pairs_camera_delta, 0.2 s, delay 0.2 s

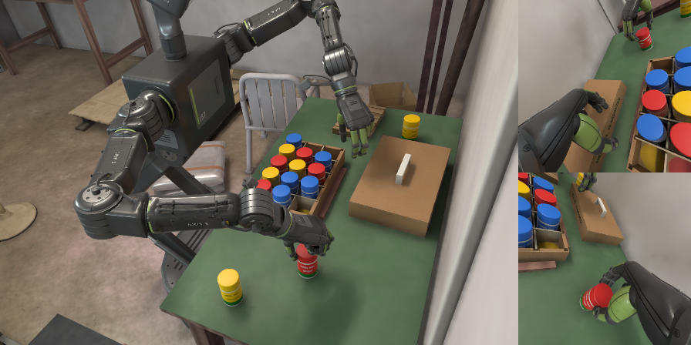R 107 176 935, 10 75 65, 94 -29 18, 43, tips 15 17 125, 24 75 126, 7 75 126, -10 40 66, -21 39 60. L 247 -74 1131, 12 76 64, -33 -58 74, 59, tips 15 -10 125, 24 -84 126, 6 -84 125, -10 -41 66, -21 -39 60. Base. Camera 821, -10 -76 -65

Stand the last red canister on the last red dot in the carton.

R: position x=-1 y=-6 z=-5 grip=-17 thumb thumb_x=+1 thumb_y=+19 thumb_z=-3 index index_x=-1 index_y=-8 index_z=-1 middle middle_x=-1 middle_y=-9 middle_z=-3 ring ring_x=+0 ring_y=+0 ring_z=-5 little little_x=+0 little_y=+0 little_z=-4 | L: position x=+7 y=-4 z=+4 grip=+1 thumb thumb_x=+0 thumb_y=+0 thumb_z=+0 index index_x=+0 index_y=+0 index_z=+0 middle middle_x=+0 middle_y=+0 middle_z=+0 little little_x=+0 little_y=+0 little_z=+0
